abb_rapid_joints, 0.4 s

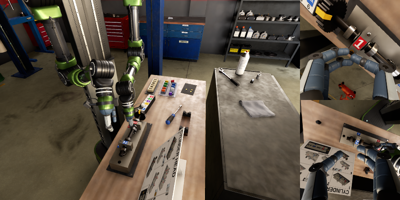R joints -7 -7 126 -26 -87 -144, 448 -221 1109, 0 0 -100, -82 57 0, 35, tips 0 -27 146, 12 25 147, -12 25 147. L joints -49 -2 91 -10 -66 -155, 330 -59 924, -24 12 -96, 87 -42 -27, 0, tips 0 10 129, 12 -10 133, -12 1 127. Torso joints 838. Base. Camera 907 -402 1599, -59 52 -62, 68 73 -2
T_ROB_R: MoveAbsJ [-7.4,-7.1,125.5,-25.6,-87.0,-143.5], vmax, fine, tool0;
T_ROB_R: g_MoveTo 34.5;
T_ROB_R: Set_thumb [0.0,-26.6,145.6];
T_ROB_R: Set_index [11.5,25.1,146.7];
T_ROB_R: Set_middle [-11.5,25.0,146.7];
T_ROB_L: MoveAbsJ [-48.8,-2.0,90.7,-10.3,-66.3,-154.6], vmax, fine, tool0;
T_ROB_L: g_MoveTo 0.0;
T_ROB_L: Set_thumb [0.0,10.0,128.7];
T_ROB_L: Set_index [11.5,-10.1,132.6];
T_ROB_L: Set_middle [-11.5,0.9,126.6];
Set_torso [838.4];
Set_base [0.0,0.0,0.0];

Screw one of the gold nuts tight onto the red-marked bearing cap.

T_ROB_R: MoveAbsJ [-7.4,-7.0,125.5,-25.6,-87.0,-143.5], vmax, fine, tool0;
T_ROB_R: g_MoveTo 34.8;
T_ROB_R: Set_thumb [0.0,-27.1,145.8];
T_ROB_R: Set_index [11.5,25.2,146.6];
T_ROB_R: Set_middle [-11.5,25.1,146.6];
T_ROB_L: MoveAbsJ [-48.9,-0.6,90.0,-22.5,-79.4,-112.9], vmax, fine, tool0;
T_ROB_L: g_MoveTo 13.8;
T_ROB_L: Set_thumb [0.0,17.0,129.1];
T_ROB_L: Set_index [11.5,-15.5,131.1];
T_ROB_L: Set_middle [-11.5,-13.4,129.5];
Set_base [0.1,-0.1,0.0];
